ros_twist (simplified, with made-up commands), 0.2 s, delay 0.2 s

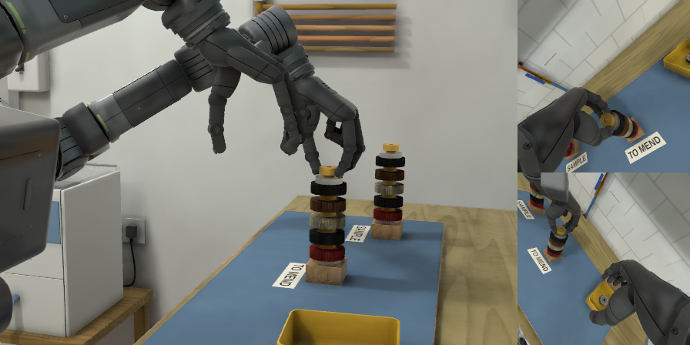R 539 -101 1120, 0 0 -100, 92 40 0, 67, tips 15 5 124, 21 87 125, 4 88 125, -12 88 122, -27 90 109. L 594 122 1057, 0 0 -100, -100 6 0, 20, tips 15 -29 124, 25 -64 125, 6 -63 125, -10 -43 56, -22 -42 51. Camera 766 -897 1233, -26 95 -18, 96 27 1

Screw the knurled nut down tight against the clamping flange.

right_twist: {linear: {x: 0.000, y: 0.000, z: 0.000}, angular: {x: 0.00, y: 0.00, z: 0.00}}
right_gripper: {position: 0.067}
right_thumb: {thumb_x: 0.000, thumb_y: 0.000, thumb_z: 0.000}
right_index: {index_x: 0.000, index_y: 0.000, index_z: 0.000}
right_middle: {middle_x: 0.000, middle_y: 0.000, middle_z: 0.000}
right_ring: {ring_x: 0.000, ring_y: 0.000, ring_z: 0.000}
right_little: {little_x: 0.000, little_y: 0.000, little_z: 0.000}
left_twist: {linear: {x: 0.001, y: -0.003, z: -0.004}, angular: {x: 0.01, y: 0.00, z: -0.27}}
left_gripper: {position: 0.005}
left_thumb: {thumb_x: 0.004, thumb_y: -0.024, thumb_z: -0.010}
left_index: {index_x: -0.003, index_y: 0.015, index_z: -0.005}
left_middle: {middle_x: 0.001, middle_y: 0.011, middle_z: -0.001}
left_ring: {ring_x: 0.000, ring_y: 0.000, ring_z: 0.000}
left_little: {little_x: 0.000, little_y: 0.000, little_z: 0.000}
